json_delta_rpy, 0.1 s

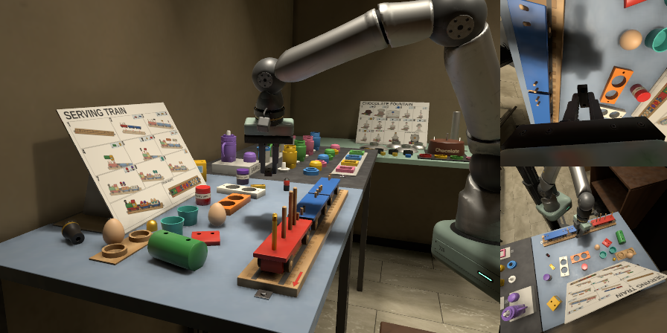R 545 -139 124, -6 -25 -97, 97 -25 0, 17. Camera 742 759 318, -16 -97 -20, -99 16 1

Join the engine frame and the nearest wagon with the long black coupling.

{"arm": {"position": {"x": -3.8, "y": 26.8, "z": 3.5}, "rotation": {"roll": -0.1, "pitch": -0.3, "yaw": -2.5}, "grip": 0.08}}
